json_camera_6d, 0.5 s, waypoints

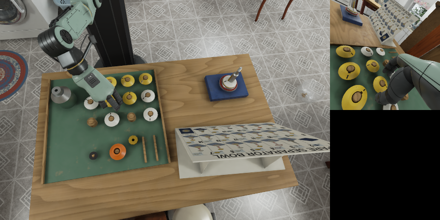R -221 -49 703, -6 34 94, 73 65 -19, 68, tips 19 13 149, 31 99 150, 8 99 150, -13 48 80. Base. Camera 707, 6 -35 -94
{"arm": {"position": [-0.221, -0.049, 0.703], "rotation": [0.680, -0.674, 0.290, 0.731, 0.655, -0.193], "gripper": 0.068, "thumb": [0.019, 0.013, 0.149], "index": [0.031, 0.099, 0.150], "middle": [0.008, 0.099, 0.150], "ring": [-0.013, 0.048, 0.080]}, "base": [0.000, 0.000, 0.000]}

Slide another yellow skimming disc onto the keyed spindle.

{"arm": {"position": [-0.222, -0.043, 0.719], "rotation": [0.680, -0.673, 0.291, 0.731, 0.655, -0.194], "gripper": 0.067, "thumb": [0.019, 0.014, 0.149], "index": [0.031, 0.098, 0.150], "middle": [0.008, 0.098, 0.150], "ring": [-0.013, 0.048, 0.080]}, "base": [0.000, 0.000, 0.000]}
